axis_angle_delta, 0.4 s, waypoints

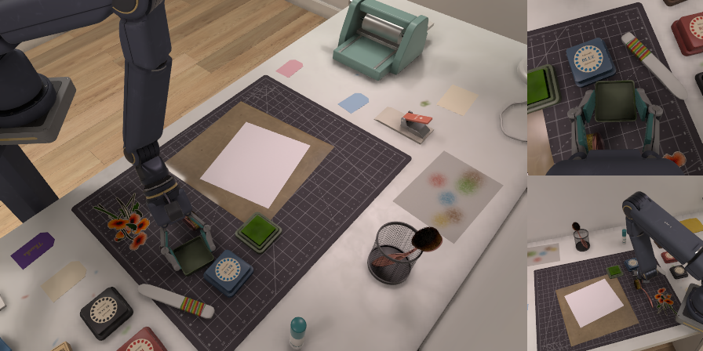R 415 -213 20, 33 -55 -77, -86 -51 0, 63. Camera 569 -582 728, -1 62 -78, 100 -3 -3

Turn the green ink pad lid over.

position: 1.0 0.0 4.2; rotation: 0.85 -0.05 -0.52 9.9; gripper: 5.4
